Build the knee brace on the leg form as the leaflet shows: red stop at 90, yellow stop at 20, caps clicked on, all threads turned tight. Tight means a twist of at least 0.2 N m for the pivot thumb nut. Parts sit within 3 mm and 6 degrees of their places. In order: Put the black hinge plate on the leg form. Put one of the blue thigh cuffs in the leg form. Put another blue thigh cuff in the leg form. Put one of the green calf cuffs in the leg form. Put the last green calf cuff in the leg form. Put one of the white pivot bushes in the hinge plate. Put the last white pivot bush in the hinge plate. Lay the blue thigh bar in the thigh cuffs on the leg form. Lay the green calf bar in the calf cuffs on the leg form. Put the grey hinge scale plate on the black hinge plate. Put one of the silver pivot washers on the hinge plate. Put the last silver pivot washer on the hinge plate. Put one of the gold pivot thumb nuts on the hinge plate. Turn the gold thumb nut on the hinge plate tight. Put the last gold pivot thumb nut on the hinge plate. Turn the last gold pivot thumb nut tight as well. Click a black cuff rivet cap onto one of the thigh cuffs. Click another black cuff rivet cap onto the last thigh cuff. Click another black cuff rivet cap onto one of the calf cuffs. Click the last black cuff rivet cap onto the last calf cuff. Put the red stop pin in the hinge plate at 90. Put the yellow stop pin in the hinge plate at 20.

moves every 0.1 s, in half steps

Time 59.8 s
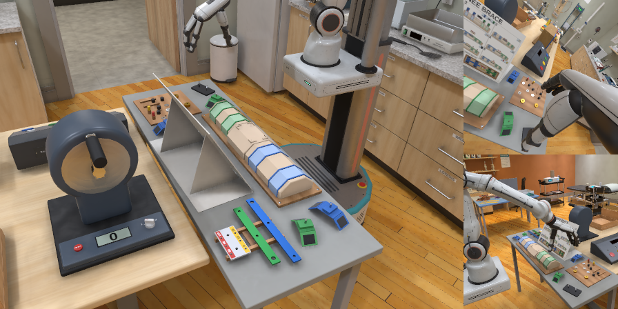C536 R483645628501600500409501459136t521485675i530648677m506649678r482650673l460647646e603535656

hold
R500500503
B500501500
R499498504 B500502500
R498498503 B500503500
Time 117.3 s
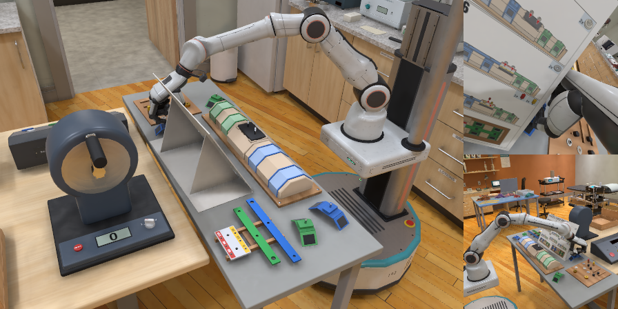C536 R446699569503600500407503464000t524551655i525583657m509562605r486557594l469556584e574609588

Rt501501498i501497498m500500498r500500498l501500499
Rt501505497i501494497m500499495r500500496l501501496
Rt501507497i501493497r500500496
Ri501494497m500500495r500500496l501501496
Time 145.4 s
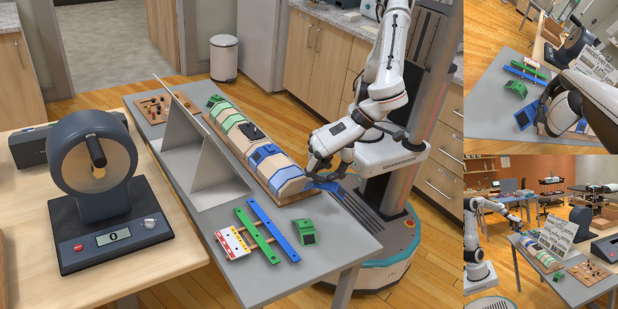C536 R572681465499600500402499483000t525555654i527577656m509563590r486560581l469559573e632584570

R475480529498468499500t501506497
R475484529498466499500
R473486530497466500500t501507497i501493496
R472490532499468502500
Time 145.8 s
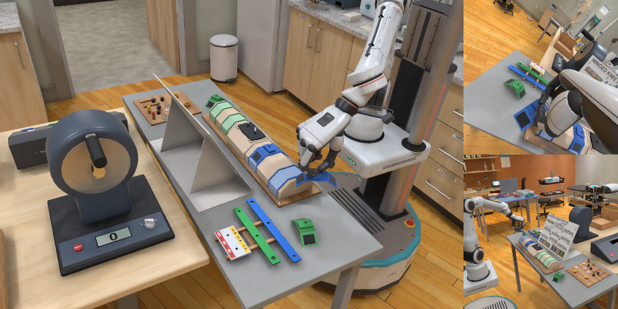C536 R566678471500600500410500457000t525555654i527577656m509564589r486561580l469559572e634583580

R472494532499468502500
R473498530497466500500
R472502532497466500500
R472504532499468502500
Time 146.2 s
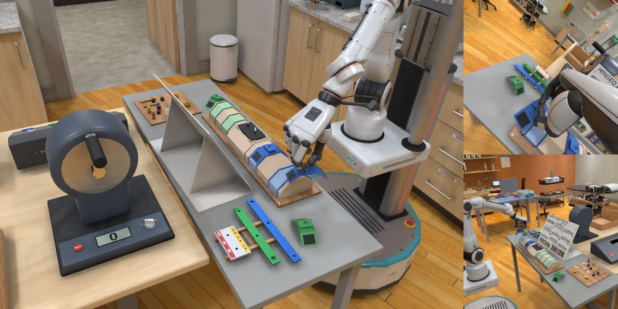C536 R560678478500600499426499433000t524555654i526577656m509564589r486561580l469559572e636583586

R473508530499470502500
R475510529499470502500
R477512528500470500500
R477514525498474499500
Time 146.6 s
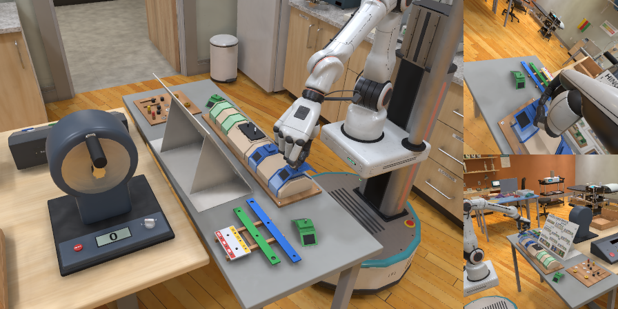C536 R555681483500600499443499418000t524555654i526577656m509564589r486561580l469559572e636583586

R477516525497480500500
R482520522499488502500
R488520516500496500500
R493516510
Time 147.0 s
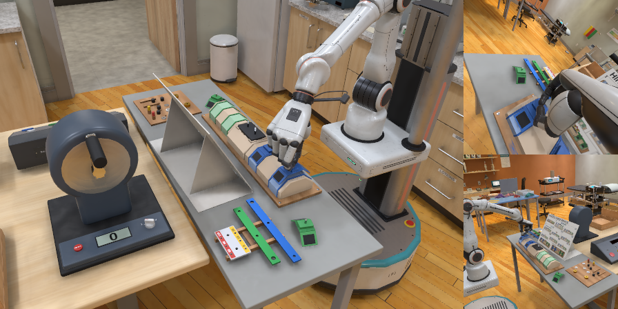C536 R551685487500600498449498414000t524555654i526577656m509564589r486561580l469559572e634583585

R497510505t501505498i501495497r499501499
R502506501t501502500i501497499
Rm500499501r500500501l501499501
Ri500497499m500499502
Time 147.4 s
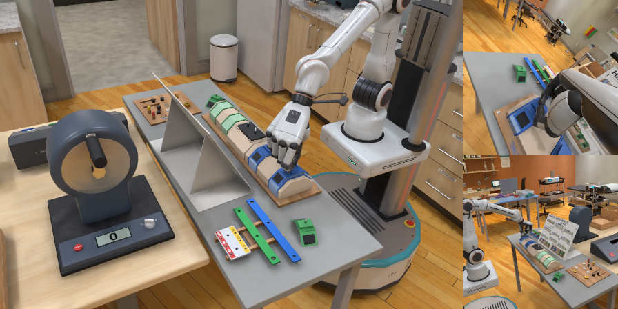C536 R551687487500600498449498414000t525554655i527577657m509564590r486561580l469559573e633583584

Rm500499502r500499502l501499502
Rm500500502
hold
hold
R500502503500502497500
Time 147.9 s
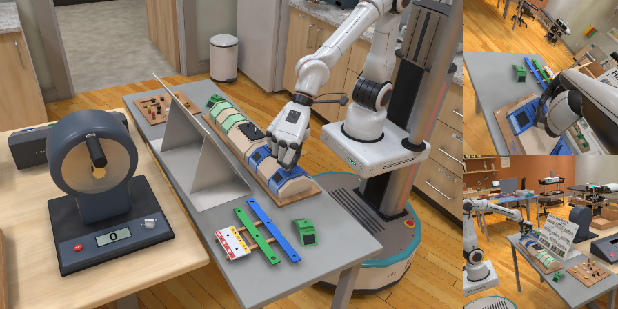C536 R551687487500600498449498414000t525554655i526577657m509563592r486560582l469558574e633583584

R500506503
R500508503500502497500
R502506501
R502504501
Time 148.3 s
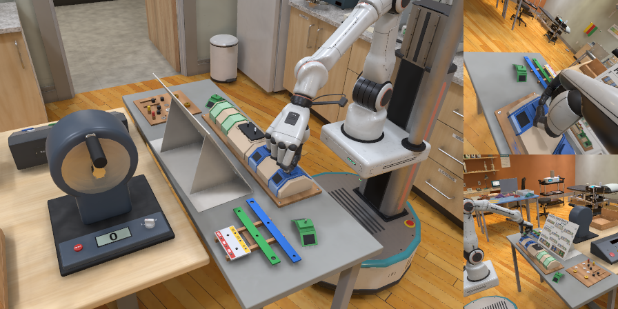C536 R551688487502600498448499415000t525554655i526577657m509563592r486560582l469558574e633583584

R500504503i501496498
Rt501504498m500500499r500500499
Rt501505498i501495497r500501498l500501499
Ri501494497m500500498l500501498
Rt501506498
Ri501493497
Rm500501499r500501499
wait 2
